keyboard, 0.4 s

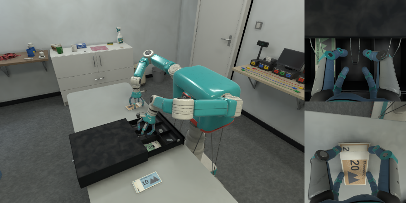R -118 807 1266, 0 100 -1, -21 -1 -98, 86, tips 0 -50 123, 48 0 123, 0 49 123, -51 0 123. L -41 749 860, -36 91 -21, -91 -28 32, 52, tips 0 33 123, 33 0 123, 0 -33 123, -33 0 123. Base. Camera 824, 1 52 85, 100 -2 0

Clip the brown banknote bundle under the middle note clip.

R> d1 r21 x15 L> a10 f25 s5
